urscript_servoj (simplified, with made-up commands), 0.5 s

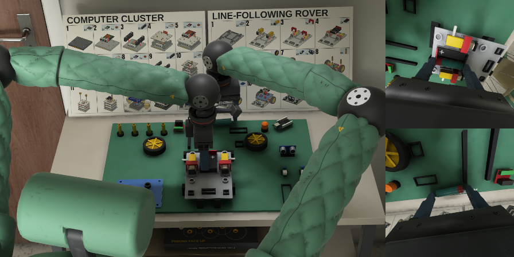R joints 113 26 -115 87 -69 77 37, 868 -72 34, 0 0 -100, -29 96 0, 76. L joints 115 22 -105 109 -70 77 3, 661 -71 68, 0 0 -100, -98 -20 0, 67. Torso joints 468. Camera -556 -355 1190, 75 19 -64, 21 -98 -4
right: servoj([1.9669, 0.4495, -2.0071, 1.5099, -1.1995, 1.3479, 0.6442])
right: rq_move(80)
left: servoj([2.0054, 0.3830, -1.8384, 1.8989, -1.2269, 1.3525, 0.0542])
left: rq_move(100)
set_torso([0.468])

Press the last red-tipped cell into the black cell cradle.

right: servoj([1.9661, 0.4499, -2.0057, 1.5088, -1.1976, 1.3490, 0.6417])
right: rq_move(131)
left: rq_move(89)
